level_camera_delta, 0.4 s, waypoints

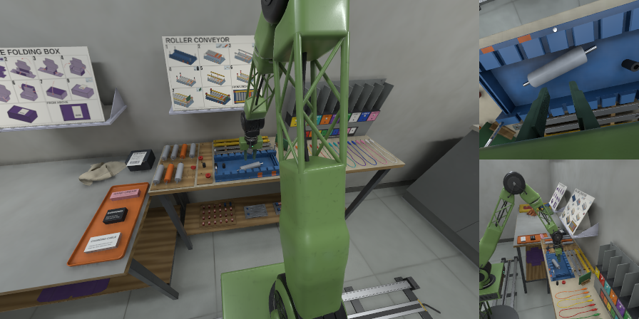R 55 576 656, 0 100 7, -99 1 -15, 36. Base. Camera 627, 0 66 75, 100 0 0

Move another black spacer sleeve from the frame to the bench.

R358496480504500501500 B500500500
